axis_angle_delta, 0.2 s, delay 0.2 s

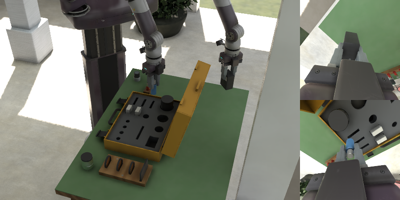R 453 6 151, 0 0 -100, 27 -96 0, 24. L 525 363 125, 0 0 -100, -13 -99 0, 38. Base. Camera 1636 -635 1177, -68 36 -64, 47 88 0

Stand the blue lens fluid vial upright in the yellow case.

right position: 5.7 -6.2 -2.4; rotation: -0.17 -0.09 -0.98 2.5; gripper: 2.0
left position: 0.0 0.0 0.0; rotation: 0.10 0.27 -0.96 0.2; gripper: 3.0
base: 0.0 0.0 0.0
